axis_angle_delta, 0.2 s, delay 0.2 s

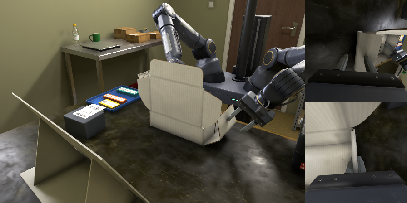R 582 -118 24, 51 1 -86, 3 -100 1, 9. L 560 207 84, 2 -57 -82, 3 -82 57, 50. Base. Camera 1313 444 515, -70 -58 -42, -63 77 -1

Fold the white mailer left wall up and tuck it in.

right position: 0.2 0.0 -0.6; rotation: 0.12 -0.96 -0.25 1.2; gripper: 0.6
left position: 0.2 -3.6 0.1; rotation: 0.99 0.15 0.01 1.7; gripper: 8.9
base: 0.0 0.0 0.0
